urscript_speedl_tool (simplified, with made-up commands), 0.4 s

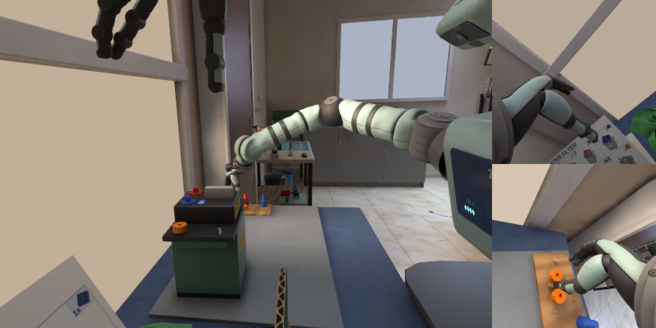R -58 336 1025, 0 100 0, -51 0 86, 40, tips 12 13 104, 20 65 105, 5 66 105. L -72 -32 277, -34 94 5, 93 34 -14, 81, tips 13 10 103, 18 -89 104, 3 -90 105. Base. Camera 413, -1 22 98, 100 4 0

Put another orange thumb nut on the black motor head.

right: speedl(in_tool([0.000, 0.000, 0.009, 0.00, 0.00, 0.00]), a=5)
right: rq_move(129)
right: set_thumb([0.000, 0.000, 0.000])
right: set_index([0.000, 0.000, 0.000])
right: set_middle([0.000, 0.000, 0.000])
left: speedl(in_tool([-0.002, 0.001, -0.001, 0.00, 0.00, 0.00]), a=5)
left: rq_move(0)
left: set_thumb([0.000, 0.000, 0.000])
left: set_index([0.000, 0.000, 0.000])
left: set_middle([0.000, 0.000, 0.000])
set_base([0.000, 0.000, 0.000])
